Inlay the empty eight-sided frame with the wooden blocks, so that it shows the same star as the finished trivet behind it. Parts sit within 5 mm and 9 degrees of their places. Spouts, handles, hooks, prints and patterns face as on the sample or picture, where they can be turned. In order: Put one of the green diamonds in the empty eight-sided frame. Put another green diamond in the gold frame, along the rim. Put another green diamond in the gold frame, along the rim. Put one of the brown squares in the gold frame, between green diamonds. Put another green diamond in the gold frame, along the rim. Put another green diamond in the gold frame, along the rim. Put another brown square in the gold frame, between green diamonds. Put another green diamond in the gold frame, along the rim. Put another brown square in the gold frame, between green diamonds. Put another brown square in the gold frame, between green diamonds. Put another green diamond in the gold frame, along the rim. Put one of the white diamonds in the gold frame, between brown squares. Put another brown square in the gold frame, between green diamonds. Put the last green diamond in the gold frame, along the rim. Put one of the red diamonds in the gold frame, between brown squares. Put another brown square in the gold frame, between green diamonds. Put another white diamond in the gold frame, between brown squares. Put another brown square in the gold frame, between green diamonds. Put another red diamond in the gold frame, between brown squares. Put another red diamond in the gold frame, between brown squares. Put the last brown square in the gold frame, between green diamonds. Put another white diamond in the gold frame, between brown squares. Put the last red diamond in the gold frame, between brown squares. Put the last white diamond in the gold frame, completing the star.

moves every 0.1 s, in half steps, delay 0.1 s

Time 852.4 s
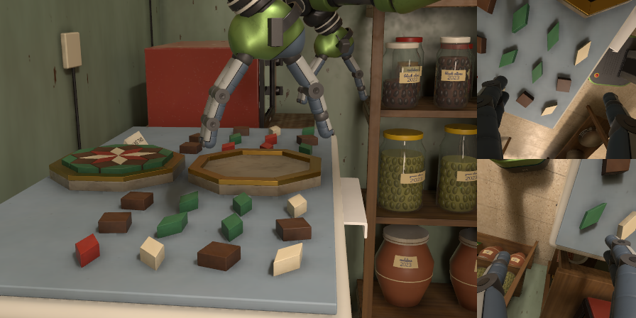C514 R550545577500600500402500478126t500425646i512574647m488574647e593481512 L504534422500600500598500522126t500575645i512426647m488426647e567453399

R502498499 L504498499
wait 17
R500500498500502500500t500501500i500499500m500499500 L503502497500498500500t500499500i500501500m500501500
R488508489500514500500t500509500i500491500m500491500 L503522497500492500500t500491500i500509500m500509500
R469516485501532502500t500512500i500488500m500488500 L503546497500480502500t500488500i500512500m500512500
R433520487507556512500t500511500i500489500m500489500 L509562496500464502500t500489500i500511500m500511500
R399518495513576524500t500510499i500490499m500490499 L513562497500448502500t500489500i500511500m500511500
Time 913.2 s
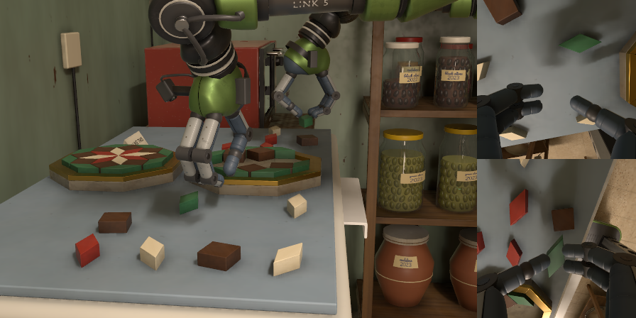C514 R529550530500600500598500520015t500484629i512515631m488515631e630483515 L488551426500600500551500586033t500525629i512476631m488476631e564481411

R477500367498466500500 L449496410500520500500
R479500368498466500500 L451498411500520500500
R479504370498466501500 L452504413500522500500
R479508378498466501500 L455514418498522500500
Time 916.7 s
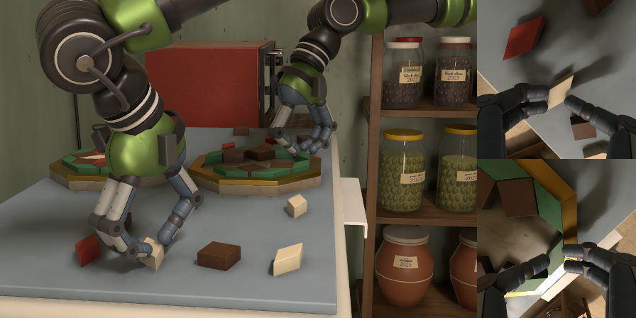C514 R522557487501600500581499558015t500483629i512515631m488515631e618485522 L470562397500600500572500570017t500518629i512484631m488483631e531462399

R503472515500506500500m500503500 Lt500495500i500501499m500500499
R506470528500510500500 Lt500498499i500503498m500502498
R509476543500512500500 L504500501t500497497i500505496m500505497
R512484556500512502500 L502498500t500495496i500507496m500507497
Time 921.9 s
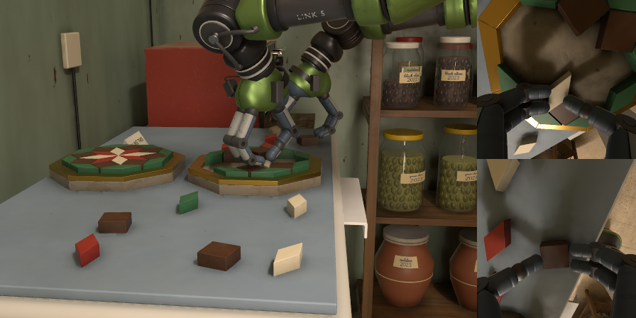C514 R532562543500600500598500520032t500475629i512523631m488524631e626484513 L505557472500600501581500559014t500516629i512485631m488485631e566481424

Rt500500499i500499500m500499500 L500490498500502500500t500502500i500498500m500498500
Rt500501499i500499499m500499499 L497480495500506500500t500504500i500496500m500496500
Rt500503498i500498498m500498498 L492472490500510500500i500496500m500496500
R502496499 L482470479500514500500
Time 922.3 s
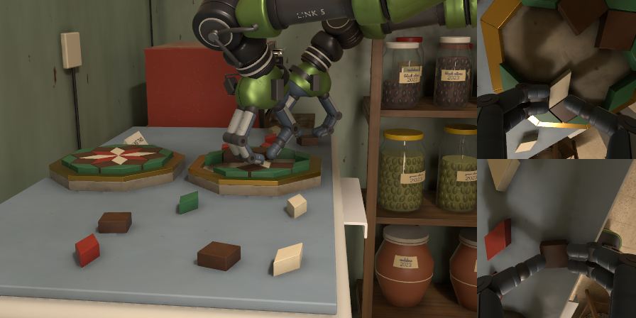C514 R532562543500600500598500520025t500478629i512520631m488520631e626484513 L505556472500600500582500558018t500518629i512483631m488483631e566481424

R502490499t500505498i500496499m500496499 L474478469498518500500
R501472494500496500500 L466486459498520500500
R499452487500494500500 L461494454500522500500
R494438466500488500500 L458498451500522500500
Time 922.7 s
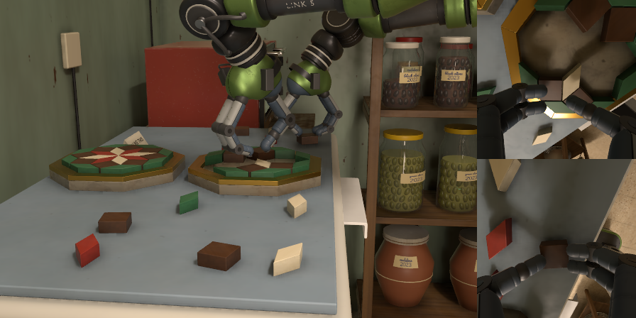C514 R532561543500600500598500521025t500479628i512520630m488520630e626484513 L501552467500600500587500550023t500520629i512481631m488481631e563480424

R487436442500484500500 L458498451500522500500
R481454413500482500500 L458498449500518502500
R477474394500480500500 L456498451
R476490382500480500500 L456498449
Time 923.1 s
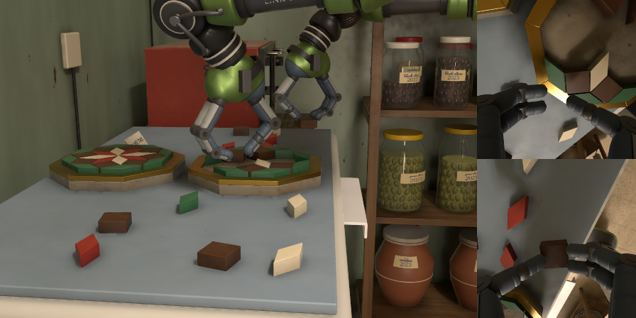C514 R530551535500600500596500529025t500479629i512520631m488520630e629483514 L493552459500600500592500539023t500520629i512480631m488481631e556477424

R473496379500480500500 L456498451498502500500
R473500377500480500500 L458498451498510500500
R473500377498480500500 L458498451498518500500
R473500377498480500500 L459506454500530500500
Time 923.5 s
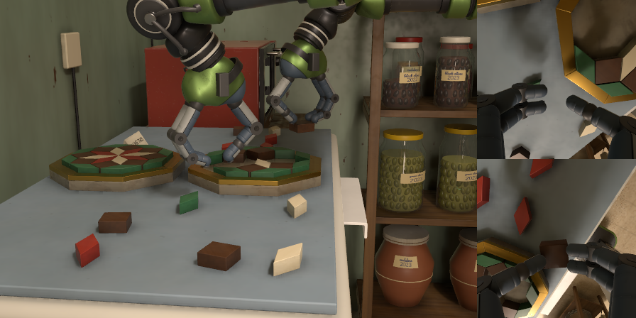C514 R525550515500600501592499540025t500479629i512520631m488520630e627484519 L486552451500600500593500536023t500520629i512480631m488480631e550474422

R473500379498480501500 L461514454500538500500
R474504381498480501500 L467524464500540502500
R477508388498480500500 L476528472498534501500
R480512407498482500500 L486520482498522501500
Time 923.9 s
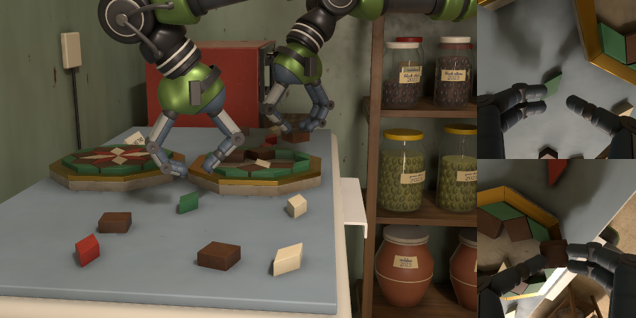C514 R520550494500600501586500550025t500479629i512520631m488520630e619485522 L479554443500600500599500517023t500520629i512480631m488480631e541469422

R486514429498484500500
R493512457
L504498501500500500500
L504498501
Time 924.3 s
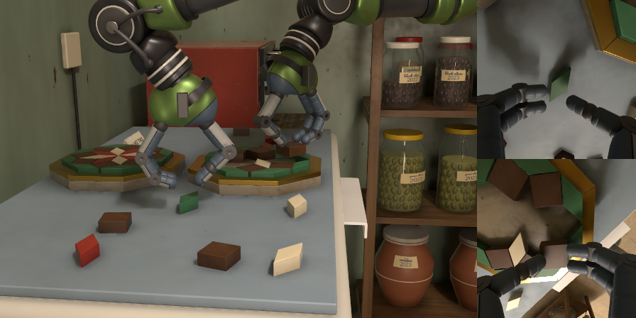C514 R517553481500600501581499558025t500479629i512520631m488520630e612485520 L477557441500600499600500507023t500520629i512480631m488480631e537466423

hold
hold
hold
hold
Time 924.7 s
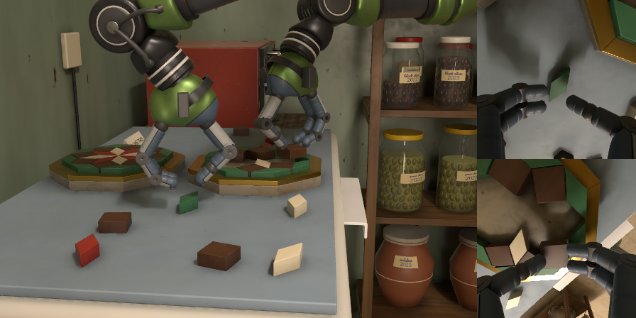C514 R517553480500600500581500559025t500479629i512520631m488520630e612485520 L477557441500600499600500507023t500520629i512480631m488480631e536466423

L502504499
R502502500 L502508499502500500500
R502506500 L502514500
R502510500 L504516501
R502514500 L504518501
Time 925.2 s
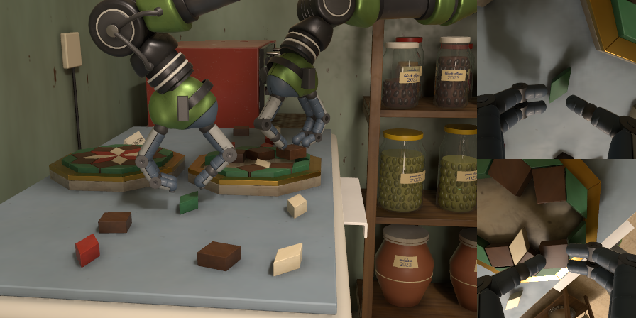C514 R517553480500600500581500559025t500479629i512520631m488520630e612485520 L477558441500600500600500507023t500520629i512480631m488480631e535465423

R502516500 L504516501
R507516497 L502512500
R512514494501500502500 L502508500
hold
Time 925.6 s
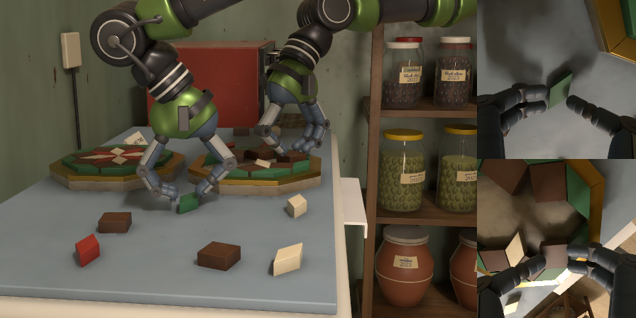C514 R517556480500600500581500559025t500479629i512520631m488520630e611485520 L477561441500600500600500507023t500520629i512480631m488480631e533463424

hold
R504500499
hold
hold
